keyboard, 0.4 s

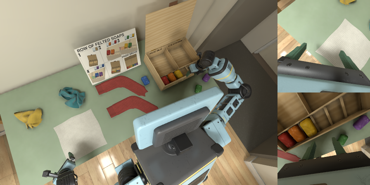R 469 887 431, 0 100 -1, 97 0 23, 54. L -336 931 -145, -43 86 26, 51 0 86, 110. Base. Camera 1868, 10 95 30, 99 -10 0

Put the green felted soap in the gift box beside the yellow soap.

R> d56 f4 s25 e13
